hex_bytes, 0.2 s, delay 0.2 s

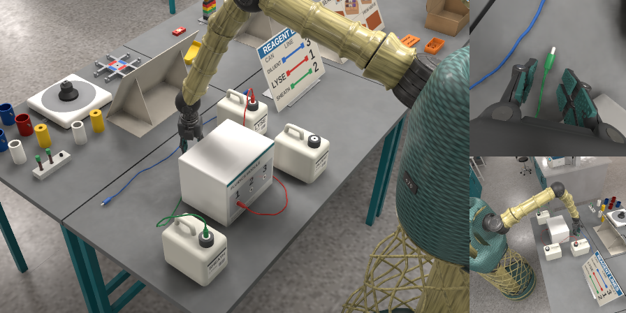R -160 1353 1532, 1 99 10, 99 0 -10, 46. Base. Camera 1396, 0 67 74, 100 0 0

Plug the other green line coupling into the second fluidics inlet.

7F77FF879800800800C5A800800800
